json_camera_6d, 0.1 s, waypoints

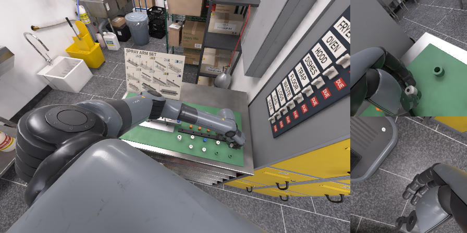R 272 724 625, -40 90 16, 31 -3 95, 32, tips 17 23 124, 26 71 125, 6 71 124, -15 71 121. L 323 162 726, -1 54 84, -90 -37 22, 11, tips 17 -33 123, 25 -62 124, 6 -60 124, -13 -41 59. Base. Head 31 57. Camera 1619, 0 -54 -84
{"right": {"position": [0.272, 0.724, 0.625], "rotation": [-0.864, -0.427, 0.267, 0.311, -0.035, 0.950], "gripper": 0.032, "thumb": [0.017, 0.023, 0.124], "index": [0.026, 0.071, 0.125], "middle": [0.006, 0.071, 0.124], "ring": [-0.015, 0.071, 0.121]}, "left": {"position": [0.323, 0.162, 0.726], "rotation": [-0.430, 0.761, -0.486, -0.903, -0.366, 0.225], "gripper": 0.011, "thumb": [0.017, -0.033, 0.123], "index": [0.025, -0.062, 0.124], "middle": [0.006, -0.060, 0.124], "ring": [-0.013, -0.041, 0.059]}, "base": [0.000, 0.000, 0.000], "head": [0.533, 1.001]}

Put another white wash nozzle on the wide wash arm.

{"right": {"position": [0.272, 0.724, 0.626], "rotation": [-0.867, -0.421, 0.267, 0.311, -0.038, 0.950], "gripper": 0.031, "thumb": [0.017, 0.023, 0.124], "index": [0.026, 0.071, 0.124], "middle": [0.006, 0.070, 0.125], "ring": [-0.015, 0.071, 0.121]}, "left": {"position": [0.313, 0.146, 0.701], "rotation": [-0.430, 0.761, -0.486, -0.903, -0.366, 0.225], "gripper": 0.000, "thumb": [0.019, -0.046, 0.119], "index": [0.024, -0.055, 0.122], "middle": [0.006, -0.055, 0.122], "ring": [-0.013, -0.042, 0.056]}, "base": [0.000, 0.000, 0.001], "head": [0.524, 0.997]}
